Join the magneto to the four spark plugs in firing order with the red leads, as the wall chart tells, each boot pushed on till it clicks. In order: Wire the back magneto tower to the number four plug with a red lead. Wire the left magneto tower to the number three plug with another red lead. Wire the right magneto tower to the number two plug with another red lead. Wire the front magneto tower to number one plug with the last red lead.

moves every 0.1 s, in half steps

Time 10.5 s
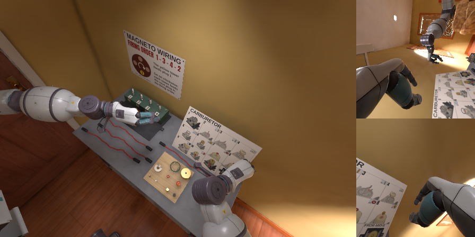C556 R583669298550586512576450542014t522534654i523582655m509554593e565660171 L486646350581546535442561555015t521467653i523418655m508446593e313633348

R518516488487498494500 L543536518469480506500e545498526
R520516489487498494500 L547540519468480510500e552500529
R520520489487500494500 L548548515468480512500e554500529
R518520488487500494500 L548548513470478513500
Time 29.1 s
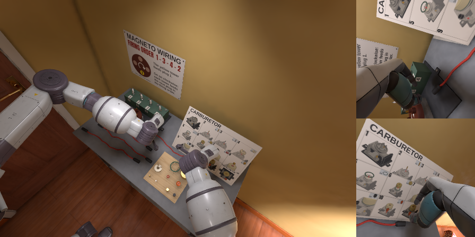C556 R554701325512599505582487556015t521533653i523583655m509554593e550642194 L473710383454576545434504425014t521466653i523418655m509445593e376630374

hold
L499512498
L499532498500504500500
L496556499500506500500
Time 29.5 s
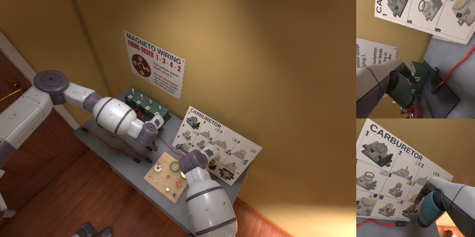C556 R554701325512599505582487556014t521534653i523583655m509554593e550642194 L473712383454576546433504426014t521466653i523418655m509445593e376632374

L494572500500508500500e498530499
L494574500e501530498
L498562499500504500500e503528497
L500544500e503522497
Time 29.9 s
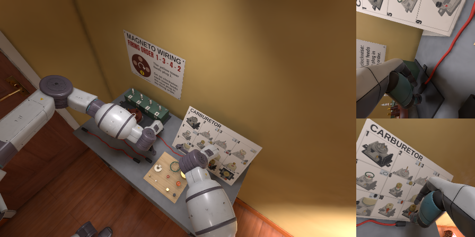C556 R554701325512599505582487556014t521534653i523583655m509554593e550642194 L472726383456576547430504428014t521466653i523418655m509445593e377638373

L500536500e502516499
L500522500501502498500
Lt501499500i500502499
Lt502495500i501505500
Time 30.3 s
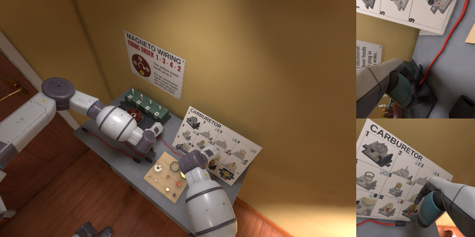C556 R553701325512599505582487556014t521534653i523583655m509554593e550642194 L473730383457576548430505429014t519466653i523418655m509445593e377640373

Lt503495500i501506500
L498510501t503495500i501506500
Lt502495500i501508499
Li501509499
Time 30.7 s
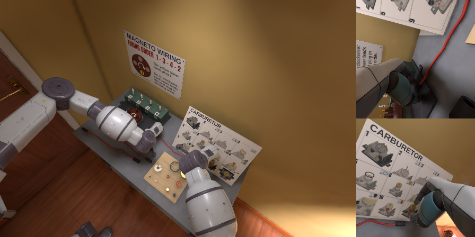C556 R553701325512599505582487556014t521534653i523583655m509554593e550642194 L473730383457576549430506429008t519461653i523420656m509445593e377640373

Lt502495500i501509499
Lt502496500i502510499
Lt502498500i502511499
Lt502497499i502510497
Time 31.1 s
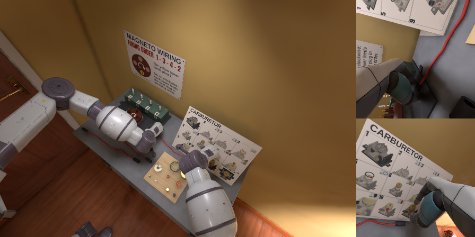C556 R553701325512599505582487556014t521534653i523583655m509554593e550642194 L473730383458576549429506429004t520458653i523423657m509445593e377640373

Lt502492497i502514495m500500497
Lt502486496i503519493m500501496
Lt502486496i503519494m500501496
Lm500500496
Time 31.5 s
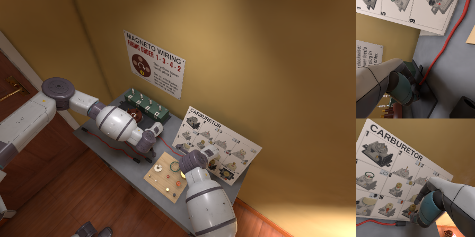C556 R553701325512599505582487556014t521534653i523583655m509554593e550642194 L473730383458576549429506429001t520457653i523424656m509446589e377640373

Lt502488496m500500496
Lm500500496
Lm500500496
hold
